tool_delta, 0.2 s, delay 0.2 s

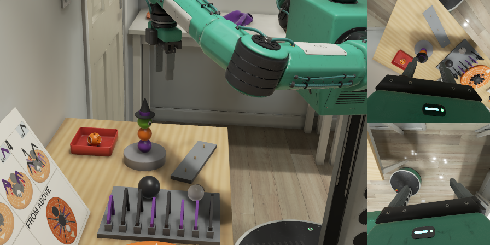R 37 339 1824, 0 100 0, -14 0 99, 110. L -36 422 1179, 1 100 0, 43 0 -90, 60. Base. Camera 1493, 2 43 90, 100 -4 0

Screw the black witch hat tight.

done
